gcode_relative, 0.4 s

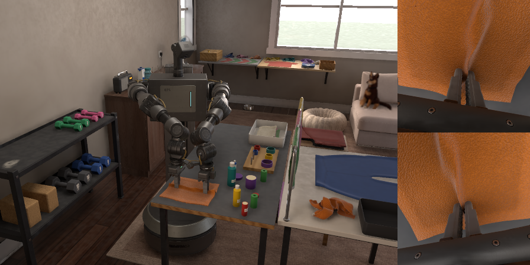R 624 9 16, 1 0 -100, 93 -36 1, 7. L 679 153 17, 0 0 -100, -94 35 0, 8. Base. Camera 2166 81 906, -93 2 -36, 2 100 1

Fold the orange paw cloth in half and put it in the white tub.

T1 G91 G1 X-0.7 Y0.7 Z16.9 A0.0 B0.0 C0.0 S7.4
T2 G91 G1 X0.3 Y0.1 Z17.2 A0.0 B0.0 C0.0 S4.9
